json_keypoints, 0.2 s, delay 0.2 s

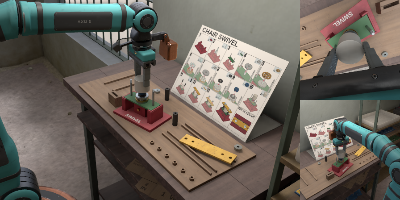R 518 -143 164, 0 0 -100, 24 97 0, 53. Camera -212 -989 757, 57 63 -52, 74 -67 0
{"arm": {"points": [517.8, -142.6, 284.5, 509.7, -178.1, 164.5, 527.0, -107.3, 164.5]}}

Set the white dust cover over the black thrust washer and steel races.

{"arm": {"points": [517.5, -142.0, 275.5, 509.9, -175.6, 155.5, 526.3, -108.6, 155.5]}}
